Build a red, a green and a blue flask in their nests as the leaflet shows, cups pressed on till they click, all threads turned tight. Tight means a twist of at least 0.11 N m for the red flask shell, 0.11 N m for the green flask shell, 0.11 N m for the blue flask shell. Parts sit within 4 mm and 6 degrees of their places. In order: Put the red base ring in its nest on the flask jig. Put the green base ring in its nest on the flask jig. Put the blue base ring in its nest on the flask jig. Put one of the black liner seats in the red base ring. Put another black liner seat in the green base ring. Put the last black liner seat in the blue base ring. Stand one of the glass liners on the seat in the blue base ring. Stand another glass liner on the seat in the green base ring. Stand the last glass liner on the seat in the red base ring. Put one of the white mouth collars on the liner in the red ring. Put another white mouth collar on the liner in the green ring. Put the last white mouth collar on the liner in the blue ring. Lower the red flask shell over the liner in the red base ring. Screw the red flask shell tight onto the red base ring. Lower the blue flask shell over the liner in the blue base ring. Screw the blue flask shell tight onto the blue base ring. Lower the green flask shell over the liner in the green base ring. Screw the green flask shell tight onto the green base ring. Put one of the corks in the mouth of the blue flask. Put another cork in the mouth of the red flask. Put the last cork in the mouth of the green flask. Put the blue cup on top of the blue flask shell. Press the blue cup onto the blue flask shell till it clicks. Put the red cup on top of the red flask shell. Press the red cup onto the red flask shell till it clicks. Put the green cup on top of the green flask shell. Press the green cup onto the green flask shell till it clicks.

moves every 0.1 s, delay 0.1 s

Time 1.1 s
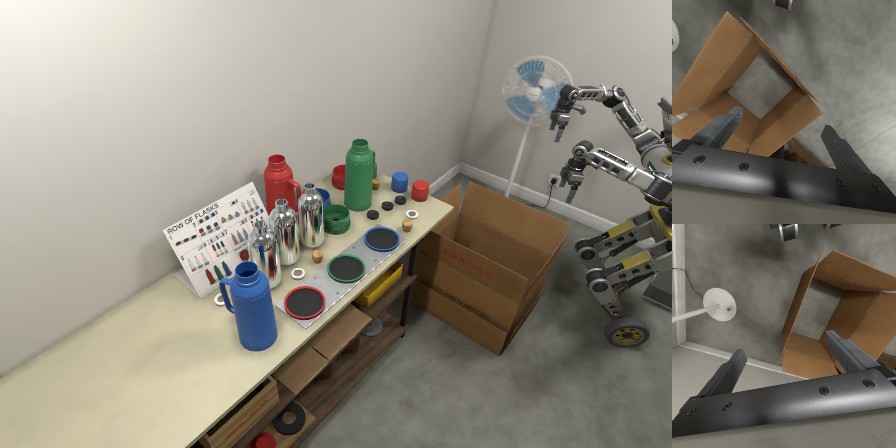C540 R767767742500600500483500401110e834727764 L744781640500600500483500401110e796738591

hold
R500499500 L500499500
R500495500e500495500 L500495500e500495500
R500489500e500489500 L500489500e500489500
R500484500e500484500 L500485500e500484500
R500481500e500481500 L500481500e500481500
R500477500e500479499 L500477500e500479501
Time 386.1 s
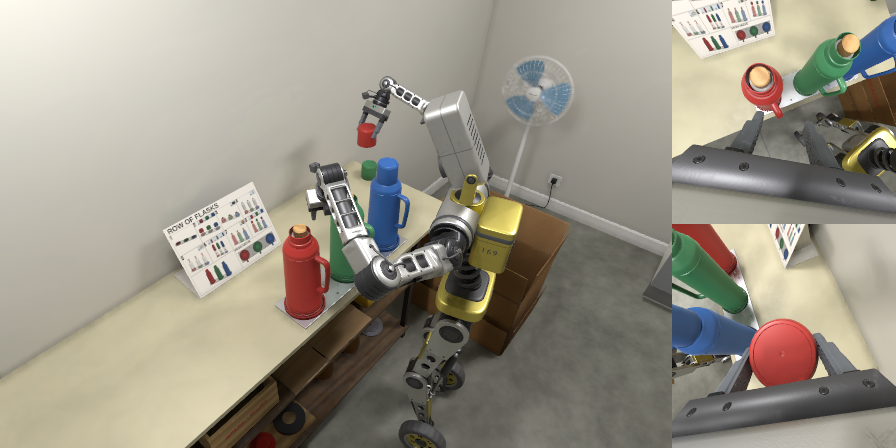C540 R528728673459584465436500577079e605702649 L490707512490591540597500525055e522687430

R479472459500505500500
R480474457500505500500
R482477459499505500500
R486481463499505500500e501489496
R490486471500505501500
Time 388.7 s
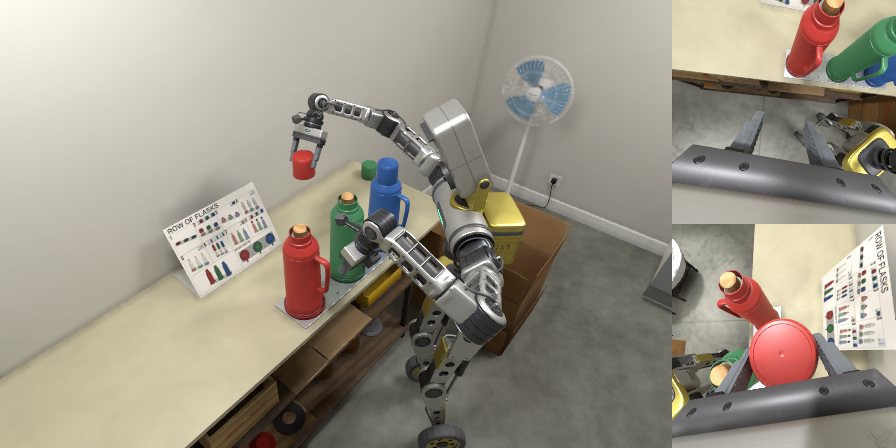C540 R467711583474584452412500548079e547693631 L509707455471591531573500569055e574688401

B500500584
L500500500500500500500 B500500583
B500500582
B500500580
B500500577
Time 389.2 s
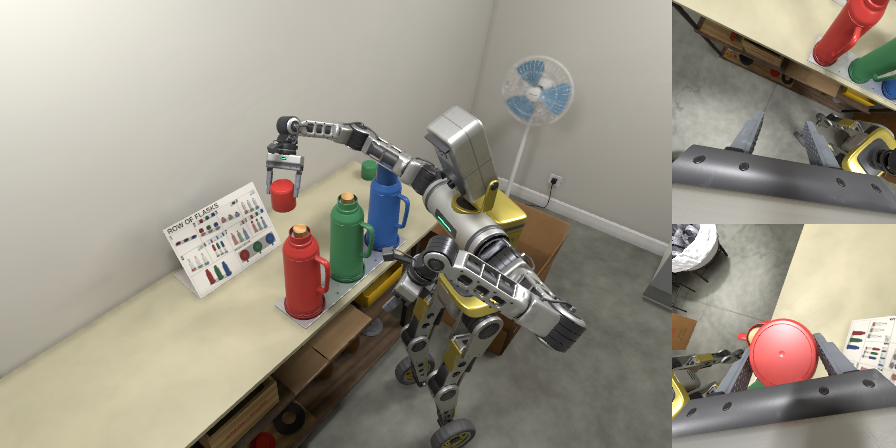C540 R455711537490584447402500518079e517693607 L535707428463591520547500588055e613688396

B500500574
B500500570
B500500565
B500500560
R500499501 B500500554
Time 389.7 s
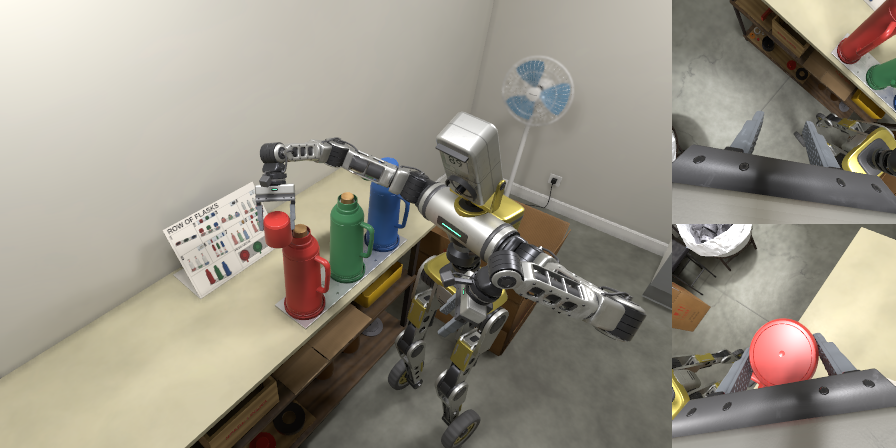C540 R456711496505584446400500492079e497693580 L562707412459591510523500597055e647688402

B500500546
R500500501 B500500539
L499500501 B500500532
B500500524
R499500501 B500500516
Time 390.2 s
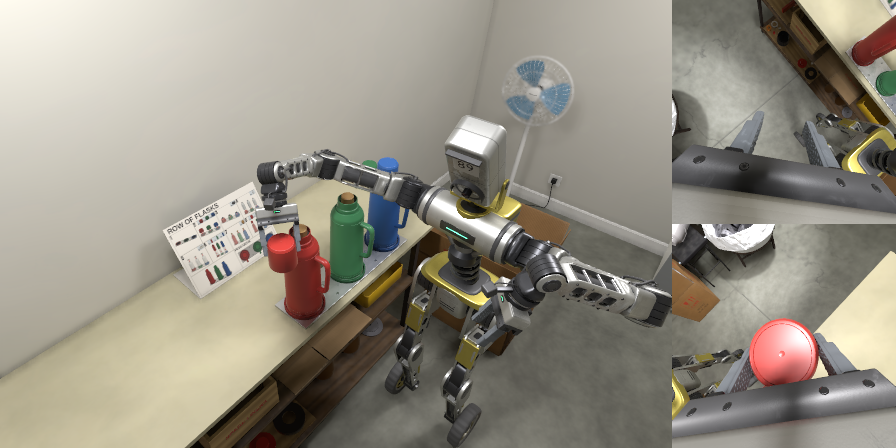C540 R462710473513584447403500477079e489693560 L579707407458591503507500600055e666688411

R499500502 L499500500 B500500508
B495500502
B483500499
B468500500
B455500501
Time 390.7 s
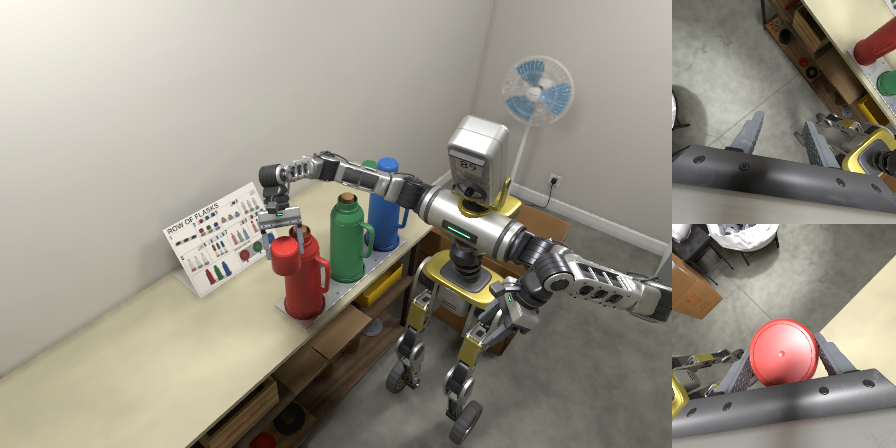C540 R465711474514584448403501475079e490694559 L584708409459591503505499600055e671688414

B446500501
B442500500
B443500500
B449500500
B459500500
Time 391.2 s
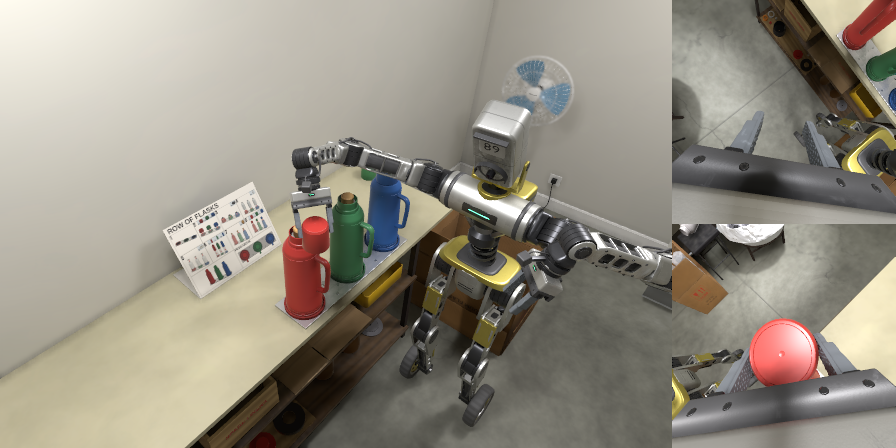C540 R486710495514584447403500474079e509694580 L605707431458591502505500600055e691688435

B472500500
B487500500
B498500495
B502500484
B501500470
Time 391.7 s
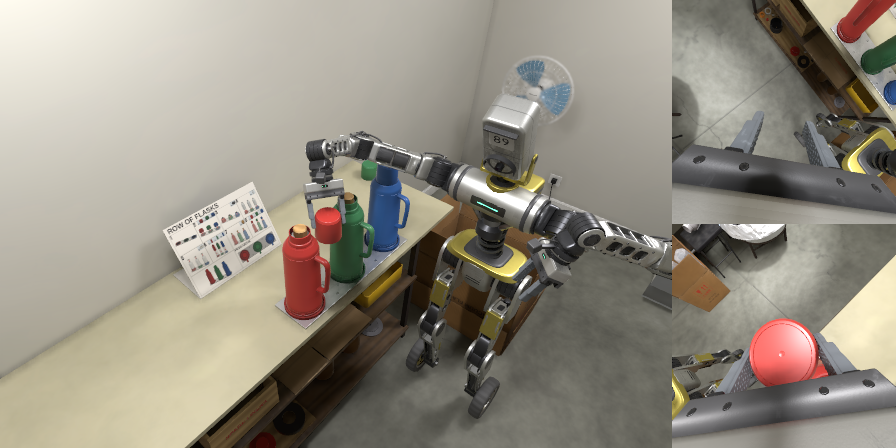C540 R493710504513584447403500476079e518694590 L610707438458591503506500600055e699688444

R500499502500501500500 L499499502500501500500 B500500457
R500499503 B499500445
B499500436
B500500430
R500500501 B500500427
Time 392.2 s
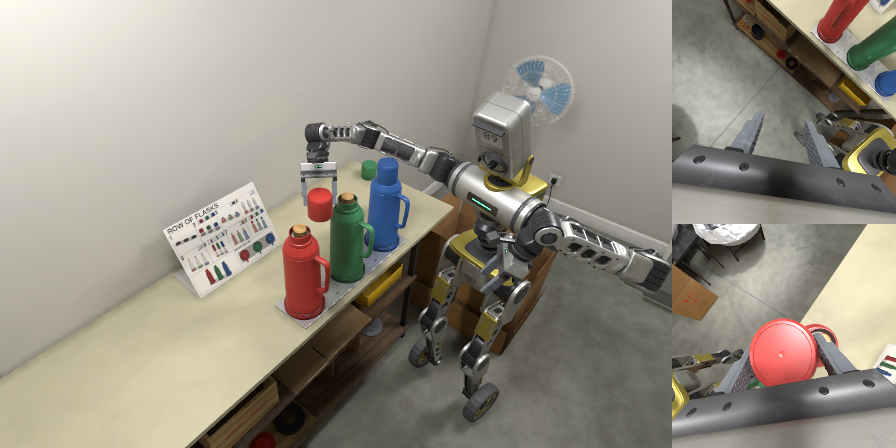C540 R486710533502584446400500495079e526694610 L588707446460591511526500597055e679688435

L499500500 B500500425
B500500427
B500500431
L501500500 B500500438
B500500446
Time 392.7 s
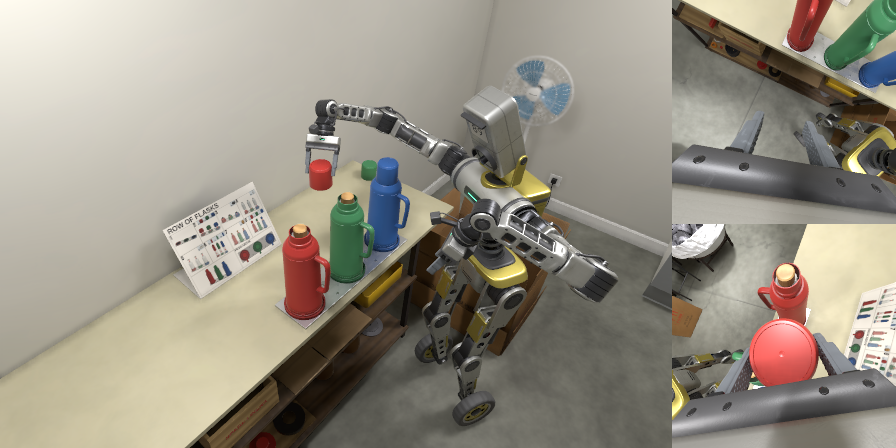C540 R485711575488584447403500522079e545694638 L561707463464591522551499586055e645687428

B500500458
R500500499 B500500471
R500500498 L501500499 B500500484
R500500497 L501500498
hold
